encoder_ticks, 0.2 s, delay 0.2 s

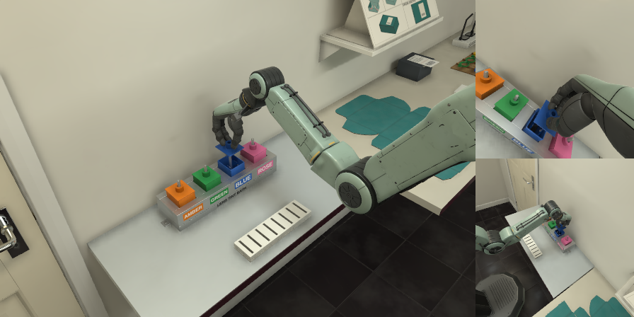R joints 9 25 90 6 -77 -9, 731 -68 165, 2 -1 -100, 100 0 2, 14, tips 19 39 148, 31 73 150, 8 72 150, -14 52 68. Torso joints 775. Base. Camera 34 570 843, 57 -54 -62, -71 -70 -4
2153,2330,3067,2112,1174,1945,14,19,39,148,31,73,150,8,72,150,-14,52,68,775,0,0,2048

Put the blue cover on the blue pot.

2147,2317,3059,2093,1208,1957,1,20,47,146,30,69,148,8,67,148,-14,52,68,775,0,0,2048
